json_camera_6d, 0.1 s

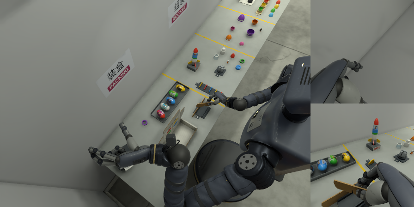R 356 -5 1228, -50 43 75, -8 -88 46, 0, tips 15 39 124, 24 52 125, 6 52 125, -10 43 56, -22 42 51. L -145 106 574, -76 -53 38, 65 -58 48, 96, tips 15 12 123, 23 -106 124, 6 -106 125, -10 -40 66, -22 -39 60. Camera 2030, -9 -45 -89
{"right": {"position": [0.356, -0.005, 1.228], "rotation": [-0.862, -0.172, -0.477, -0.078, -0.884, 0.460], "gripper": 0.000, "thumb": [0.015, 0.039, 0.124], "index": [0.024, 0.052, 0.125], "middle": [0.006, 0.052, 0.125], "ring": [-0.010, 0.043, 0.056], "little": [-0.022, 0.042, 0.051]}, "left": {"position": [-0.145, 0.106, 0.574], "rotation": [0.039, -0.612, -0.790, 0.652, -0.583, 0.484], "gripper": 0.096, "thumb": [0.015, 0.012, 0.123], "index": [0.023, -0.106, 0.124], "middle": [0.006, -0.106, 0.125], "ring": [-0.010, -0.040, 0.066], "little": [-0.022, -0.039, 0.060]}}

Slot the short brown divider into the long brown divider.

{"right": {"position": [0.343, -0.003, 1.226], "rotation": [-0.850, -0.375, -0.369, 0.206, -0.883, 0.422], "gripper": 0.000, "thumb": [0.017, 0.056, 0.118], "index": [0.022, 0.044, 0.122], "middle": [0.005, 0.045, 0.121], "ring": [-0.010, 0.043, 0.056], "little": [-0.022, 0.042, 0.051]}, "left": {"position": [-0.145, 0.107, 0.574], "rotation": [0.040, -0.611, -0.790, 0.653, -0.583, 0.484], "gripper": 0.096, "thumb": [0.015, 0.012, 0.123], "index": [0.023, -0.106, 0.124], "middle": [0.005, -0.106, 0.125], "ring": [-0.010, -0.040, 0.066], "little": [-0.021, -0.039, 0.060]}}
